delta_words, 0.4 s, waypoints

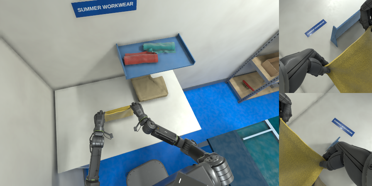R -1 956 395, -37 69 62, -36 -72 59, 1, tips 15 31 105, 19 45 106, 3 45 106, -11 38 102, -24 40 92. L -194 956 337, -3 69 72, 3 72 -69, 0, tips 12 -35 105, 19 -44 106, 3 -45 105, -11 -38 102, -23 -40 92. Base. Camera 1214, 5 88 47, 100 -6 0

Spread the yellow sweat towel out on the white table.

R right 11 down 37 near 40 cw 1 close 1t501528487i497484493m501491495r500500500 L right 12 down 37 near 40 tipaway 2 cw 1t504473487i497517493m501506497r500500500l500500500 B500500500
